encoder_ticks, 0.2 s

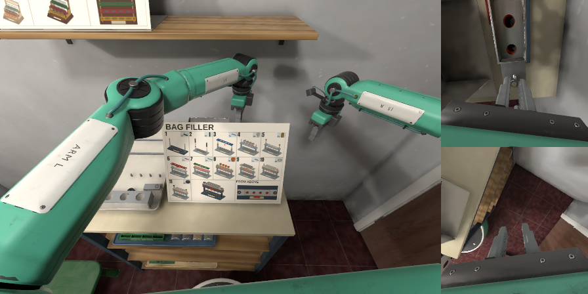R joints 89 61 -93 92 -91 86 -1, 616 -419 158, 1 0 -100, 53 -85 0, 27. L joints 95 -13 -103 37 -76 85 118, 716 -132 184, 0 0 -100, 93 -37 0, 15. Torso joints 654. Base. Camera 137 -10 626, 69 -6 -72, -8 -100 0
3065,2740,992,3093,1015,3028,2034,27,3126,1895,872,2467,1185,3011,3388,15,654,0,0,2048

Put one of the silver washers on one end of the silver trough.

3065,2740,992,3093,1015,3028,2034,27,3118,1895,869,2465,1182,3005,3386,0,654,0,0,2048
